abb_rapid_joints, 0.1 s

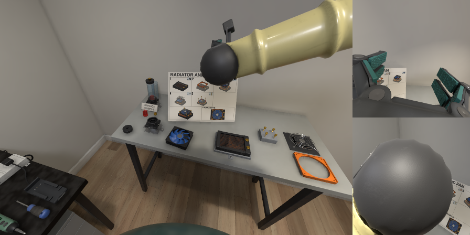R joints 154 34 51 134 50 95 118, 660 -180 461, 90 -44 -7, -44 -90 -2, 112. Torso joints 578. Base. Camera 135 3 587, 77 4 -64, 5 -100 0
MoveAbsJ [154.0,34.0,50.8,134.4,49.8,94.8,117.9], vmax, fine, tool0;
g_MoveTo 112.0;
Set_torso [578.1];
Set_base [0.0,0.0,0.0];

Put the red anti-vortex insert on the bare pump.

MoveAbsJ [153.7,33.9,50.7,134.2,49.6,94.7,117.9], vmax, fine, tool0;
g_MoveTo 111.9;
Set_base [2.8,0.0,0.3];
